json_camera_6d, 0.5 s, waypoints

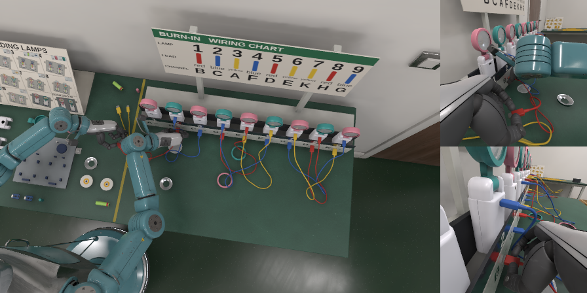R -165 -62 1378, 15 -34 93, 97 25 -6, 4, tips 14 34 106, 19 60 109, 6 45 63. L -371 -5 1289, 34 68 65, -82 55 -15, 1, tips 18 -35 106, 18 -58 108, 6 -45 66. Base. Camera 1357, 1 -24 -97
{"right": {"position": [-0.165, -0.062, 1.378], "rotation": [0.213, -0.905, -0.368, 0.965, 0.253, -0.064], "gripper": 0.004, "thumb": [0.014, 0.034, 0.106], "index": [0.019, 0.060, 0.109], "middle": [0.006, 0.045, 0.063]}, "left": {"position": [-0.371, -0.005, 1.289], "rotation": [0.457, 0.483, -0.747, -0.823, 0.549, -0.149], "gripper": 0.001, "thumb": [0.018, -0.035, 0.106], "index": [0.018, -0.058, 0.108], "middle": [0.006, -0.045, 0.066]}, "base": [0.000, 0.000, 0.000]}

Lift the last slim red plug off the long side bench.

{"right": {"position": [-0.166, -0.067, 1.379], "rotation": [0.211, -0.905, -0.369, 0.966, 0.250, -0.061], "gripper": 0.001, "thumb": [0.020, 0.054, 0.094], "index": [0.022, 0.039, 0.095], "middle": [0.006, 0.045, 0.063]}, "left": {"position": [-0.370, -0.006, 1.290], "rotation": [0.457, 0.482, -0.748, -0.823, 0.548, -0.150], "gripper": 0.000, "thumb": [0.018, -0.038, 0.105], "index": [0.018, -0.055, 0.106], "middle": [0.006, -0.045, 0.066]}, "base": [0.000, 0.000, 0.000]}
